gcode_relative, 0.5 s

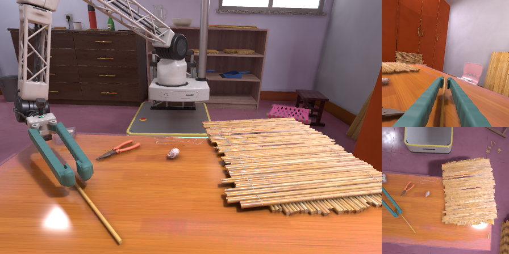R 1024 -205 485, 74 66 -15, 66 -75 0, 14. Camera 1545 66 830, -92 4 -38, 3 100 2

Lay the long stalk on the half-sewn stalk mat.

G91 G1 X0.3 Y-0.5 Z-25.6 A1.5 B-1.8 C0.9 S14.0
